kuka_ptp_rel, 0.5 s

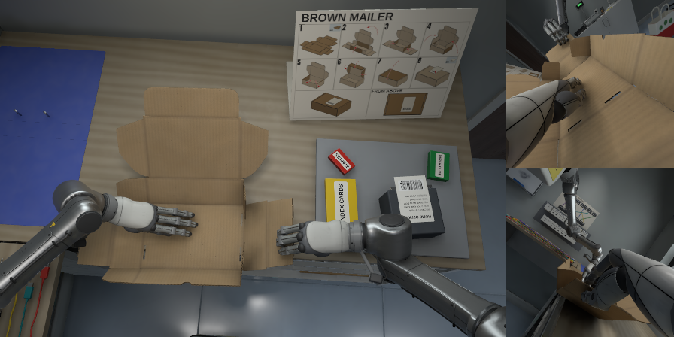R joints 48 62 -94 86 4 53 42, 515 -185 959, -3 62 -78, -4 78 62, 1, tips 17 39 134, 25 56 136, 6 56 135, -11 61 131. L joints 28 37 -42 92 80 -63 -58, 561 154 839, 1 -8 -100, 0 100 -8, 38, tips 31 -106 99, 29 -154 105, 5 -166 109, -19 -156 105. Torso joints 873. Base. Camera 378 -117 1882, 33 2 -94, 6 -100 0

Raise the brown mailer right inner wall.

R: PTP_REL {A1 3.22, A2 1.53, A3 -2.18, A4 3.60, A5 -3.39, A6 -6.15, A7 3.59}
R: GRIP(0.0)
R: SET_thumb({thumb_x 4.4, thumb_y 35.2, thumb_z -21.8})
R: SET_index({index_x -5.1, index_y -20.6, index_z -12.3})
R: SET_middle({middle_x -0.6, middle_y -12.3, middle_z -6.4})
R: SET_ring({ring_x 0.0, ring_y -11.3, ring_z -2.8})
L: GRIP(23.2)
L: SET_thumb({thumb_x -0.8, thumb_y 1.3, thumb_z 3.0})
L: SET_middle({middle_x -0.1, middle_y 1.4, middle_z 1.1})
